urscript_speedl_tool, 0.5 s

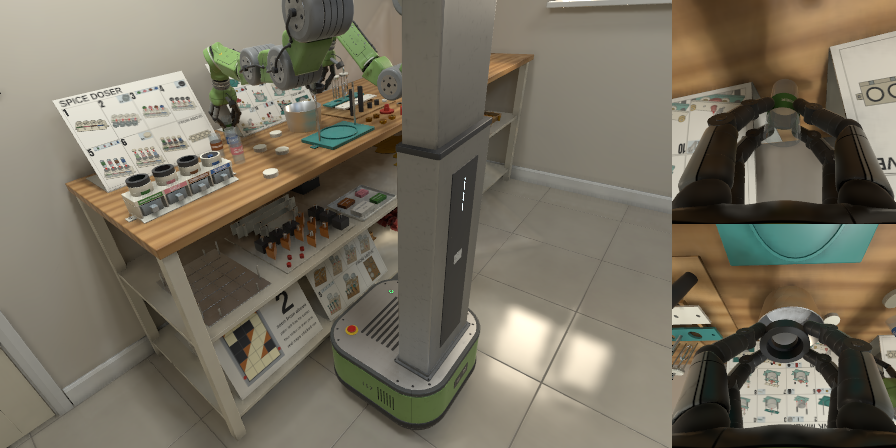R -98 315 1469, -32 90 29, -66 0 -75, 40, tips 18 -27 146, 18 29 148, -18 30 147, -18 -28 147. L -454 410 1439, -18 94 29, -84 0 -55, 20, tips 18 17 146, 18 -19 148, -18 -20 148, -18 18 147. Base. Camera 1333, -5 53 85, 100 9 0

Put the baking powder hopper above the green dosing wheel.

speedl(in_tool([0.006, -0.002, 0.011, 0.10, -0.01, 0.22]), a=5) # right
rq_move(204) # right
set_thumb([0.000, 0.000, 0.000]) # right
set_index([0.000, 0.000, 0.000]) # right
set_middle([0.000, 0.000, 0.000]) # right
set_ring([0.000, 0.000, 0.000]) # right
speedl(in_tool([0.058, 0.056, -0.195, 0.01, -0.14, 0.03]), a=5) # left
rq_move(245) # left
set_thumb([0.000, 0.000, 0.000]) # left
set_index([0.000, 0.000, 0.000]) # left
set_middle([0.000, 0.000, 0.000]) # left
set_ring([0.000, 0.000, 0.000]) # left
set_base([0.000, 0.000, 0.000])
